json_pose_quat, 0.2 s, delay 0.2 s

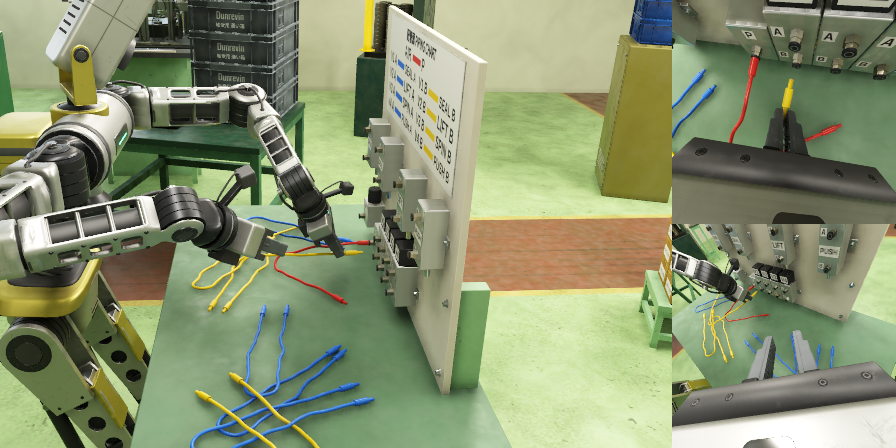R 392 -322 287, 59 62 -52, 72 -69 0, 26. L 544 76 88, 46 24 -85, 2 -97 -26, 4. Base. Camera 383 -1331 758, 10 91 -39, 99 -9 3
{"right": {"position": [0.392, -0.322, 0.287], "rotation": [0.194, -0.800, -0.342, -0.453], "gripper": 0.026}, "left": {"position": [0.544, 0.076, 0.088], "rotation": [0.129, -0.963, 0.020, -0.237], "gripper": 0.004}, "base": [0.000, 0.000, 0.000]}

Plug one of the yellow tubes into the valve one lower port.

{"left": {"position": [0.556, 0.075, 0.079], "rotation": [0.127, -0.962, 0.021, -0.240], "gripper": 0.000}}
